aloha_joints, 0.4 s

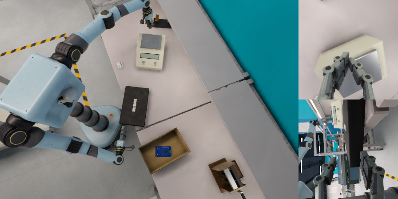R joints 22 -4 45 -106 100 -25, 390 23 842, -29 95 -11, 3 -10 -99, 52. L joints 7 78 30 90 -76 24, 255 861 989, 23 1 -97, 97 -9 23, 0. Torso joints 524. Camera 649 -56 2103, -13 28 -95, 92 40 -1
[0.129, 1.358, 0.526, 1.567, -1.319, 0.419, 0.00, 0.390, -0.078, 0.789, -1.841, 1.744, -0.433, 0.50, 0.524]

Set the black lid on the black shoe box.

[0.112, 1.365, 0.534, 1.495, -1.298, 0.450, 0.00, 0.390, -0.077, 0.789, -1.842, 1.742, -0.436, 0.50, 0.524]
